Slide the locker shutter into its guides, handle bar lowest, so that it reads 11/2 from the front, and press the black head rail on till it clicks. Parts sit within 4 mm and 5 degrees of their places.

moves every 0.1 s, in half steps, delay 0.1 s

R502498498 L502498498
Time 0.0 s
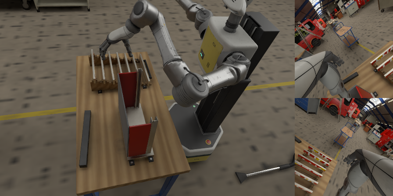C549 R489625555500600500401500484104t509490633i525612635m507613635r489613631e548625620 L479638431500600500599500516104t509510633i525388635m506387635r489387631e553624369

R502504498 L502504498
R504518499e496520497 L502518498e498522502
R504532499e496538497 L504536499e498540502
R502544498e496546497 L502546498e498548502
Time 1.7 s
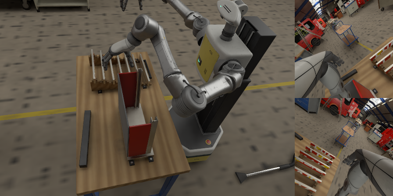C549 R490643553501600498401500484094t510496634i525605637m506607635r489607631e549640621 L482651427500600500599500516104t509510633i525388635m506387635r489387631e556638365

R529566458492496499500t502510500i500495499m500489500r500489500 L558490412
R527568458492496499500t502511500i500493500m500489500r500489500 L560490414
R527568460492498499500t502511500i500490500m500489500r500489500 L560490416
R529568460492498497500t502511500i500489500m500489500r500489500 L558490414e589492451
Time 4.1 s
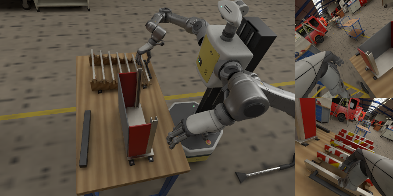C549 R515721518507597475403500474026t515529634i525572636m506572635r489573631e552681623 L548641330500600500599500516104t509510633i525388635m506387635r489387631e655618348

R502498502 L502498502
hold
R502496502 L502496502
L503496505
hold
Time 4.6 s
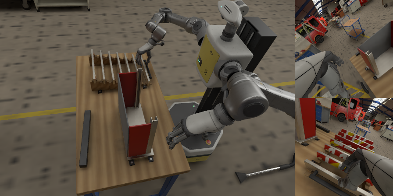C549 R515721518507597475403500474026t515529634i525572636m506572635r489573631e552681623 L548641330500600500599500516104t509510633i525388635m506387635r489387631e655619348

hold
hold
R504516503t500503500i500497500m500498500r500497500
R506532503t501505500i500495500m500496500r500495500
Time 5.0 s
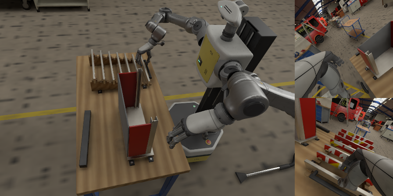C549 R515721518507597475403500474026t515529634i525572636m506572635r489572631e552681623 L548641330500600500599500516104t509510633i525388635m506387635r489387631e655618349

R508536503i500495500r500495500
R506532503t501504500i500494500m500496500r500495500
R504520501t501504500i500494500m500496500r500495500
R504506501i500494499m500496500r500495500
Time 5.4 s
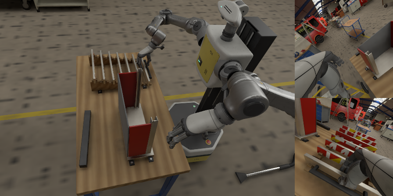C549 R516729518507597475403500474015t516535634i525565636m506567635r489566631e554685623 L548641330500600500599500516104t509510633i525388635m506387635r489387631e655618349

Rt501504500i500494499m500496500r500495500
Rt500499500i500499500m500496500r500495500
Rm500496500r500495500
Rm500496501r500499500
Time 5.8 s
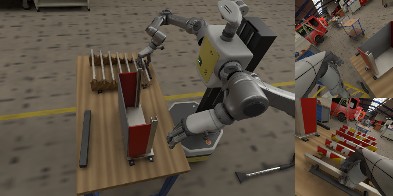C549 R516729518507597475403500474011t516535635i525562636m506562635r489561632e555685623 L548641330500600500599500516104t509510633i525388635m506387635r489387631e655618349

Rm500495500
R502496502t502515496i499492497m500498498r500497499
R502478502t503528490i498485494m500495496r500495498
R500454500t505538483i497481491m499491494r500494497
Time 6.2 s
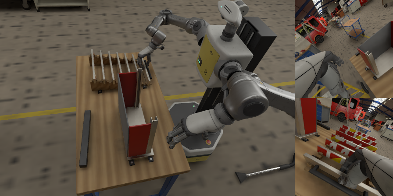C549 R516728518507597475403500474008t516536634i525560635m507561636r489560632e555685624 L548641330500600500599500516104t509510633i525388635m506387635r489387631e655618349

R495424491t504535484m499490495r500493497
R491400482t504535484i496480491m499490495
R485394469500498500500t504535484
R478398458t504535483
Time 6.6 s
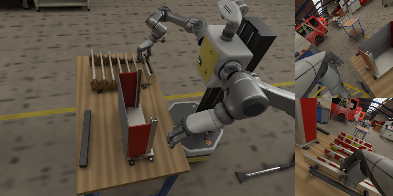C549 R514711516507597475403500474006t516537634i531558634m506560635r489560632e549678621 L548641330500600500599500516104t509510633i525388635m506387635r489387631e655618349

R473402453t505537483i490485493
R475402454t505537483i490484493m500491496
R477400454t505536483i492482491e437462435
R477400456t504534484i497478490r500496498
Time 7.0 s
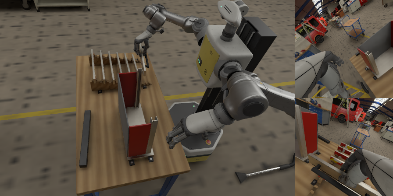C549 R509690505507597475404500473006t517538634i522562636m506559634r489557631e534669609 L548641330500600500599500516104t509510633i525388635m506387635r489387631e655618349

R475402456t504534484i500476489
R475402456t504534484i499477489r500497499
R475402456t504534484
R475402456t504534484
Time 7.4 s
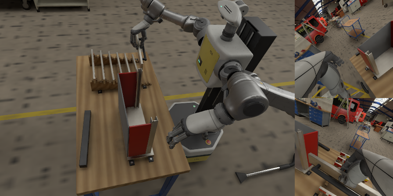C549 R503668495507597476404500473006t516538634i525560636m506560635r488558631e523658595 L548641330500600500599500516104t509510633i525388635m506387635r489387631e655618349

R477404452t504534484i494480490r501493497
R480408446t504535484
R488420431t504536483e475450415
R499438415t504537483i490484492
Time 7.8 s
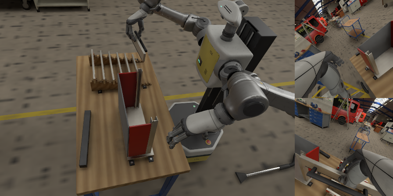C549 R497648483507597476404501473006t516536634i531556634m506559635r489560632e517644580 L548641330500600500599500516104t509510633i525388635m506387635r489387631e655618349

R509464404t505537483i490483492
R518484398t505537483i491482491
R524496397t505536483i496479490r499496498
R529502395t505536483e495488402
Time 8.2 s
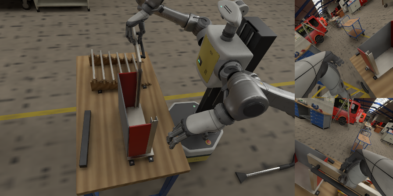C549 R500641461507597476404501473006t516537634i528559635m506559635r489558631e513635558 L548641330500600500599500516104t509510633i525388635m506387635r489387631e655618349

R529506395t505536483e499492401
R529506395t505536483e506492400
R528504397t505536483
R526506397t505536483
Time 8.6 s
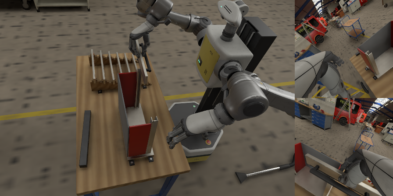C549 R505643437507597476404501473006t516537634i526559635m506559635r488558631e513631536 L548641330500600500599500516104t509510633i525388635m506387635r489387631e655618349

R527504395t505536483
R527504395t505536483
R529504395t505536483
R526506401t505536483e542480415
